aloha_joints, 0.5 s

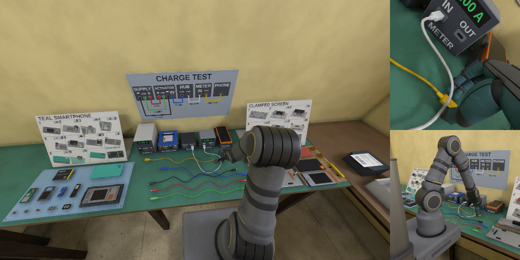R joints 16 22 3 133 -27 -12 17, 452 -56 12, 0 0 -100, 100 -5 0, 21, tips 12 22 104, 20 57 105, 5 56 105. Torso joints 513. Base. Head -6 44. Camera 21 150 689, 72 -7 -70, -10 -99 0
[0.275, 0.378, 0.055, 2.314, -0.464, -0.206, 0.302, 0.27, 0.012, 0.022, 0.104, 0.020, 0.057, 0.105, 0.005, 0.056, 0.105, 0.513, 0.000, 0.000, 0.000, -0.101, 0.769]

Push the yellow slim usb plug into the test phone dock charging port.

[0.275, 0.379, 0.055, 2.314, -0.464, -0.205, 0.302, 0.09, 0.013, 0.028, 0.104, 0.020, 0.049, 0.105, 0.005, 0.047, 0.105, 0.513, 0.000, 0.000, 0.000, -0.100, 0.769]
